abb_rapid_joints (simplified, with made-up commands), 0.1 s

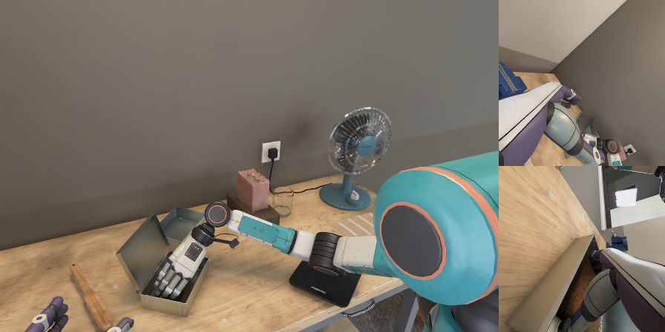R joints 41 36 -20 79 -103 76 85, 622 -247 21, 52 3 -85, -9 100 -2, 93, tips 15 -15 120, 21 114 113, 4 109 120, -13 110 118, -29 104 96. L joints 36 19 7 115 77 -75 69, 525 113 328, -4 -100 -3, -99 3 10, 93, tips 15 10 122, 21 -103 119, 4 -105 123, -13 -106 119, -28 -101 98. Torso joints 412. Camera 232 346 703, 28 -86 -43, -95 -32 3
T_ROB_R: MoveAbsJ [41.2,35.6,-19.7,79.0,-103.0,76.2,84.5], v10, fine, tool0;
T_ROB_R: g_MoveTo 93.1;
T_ROB_R: Set_thumb [14.7,-14.8,119.6];
T_ROB_R: Set_index [21.1,114.4,113.0];
T_ROB_R: Set_middle [3.9,109.4,120.5];
T_ROB_R: Set_ring [-12.6,109.5,118.0];
T_ROB_R: Set_little [-28.6,104.4,96.4];
T_ROB_L: MoveAbsJ [36.0,19.0,6.7,115.1,76.8,-75.1,68.7], v10, fine, tool0;
T_ROB_L: g_MoveTo 93.1;
T_ROB_L: Set_thumb [15.0,9.7,122.0];
T_ROB_L: Set_index [21.3,-103.4,119.1];
T_ROB_L: Set_middle [4.0,-104.9,122.9];
T_ROB_L: Set_ring [-12.6,-105.6,119.4];
T_ROB_L: Set_little [-28.4,-101.5,98.4];
Set_torso [411.5];

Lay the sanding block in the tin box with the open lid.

T_ROB_R: Set_thumb [11.7,-16.8,117.6];
T_ROB_R: Set_index [21.1,115.4,111.0];
T_ROB_R: Set_middle [3.9,111.4,118.5];
T_ROB_R: Set_ring [-12.6,111.1,117.2];
T_ROB_R: Set_little [-28.6,106.4,94.4];
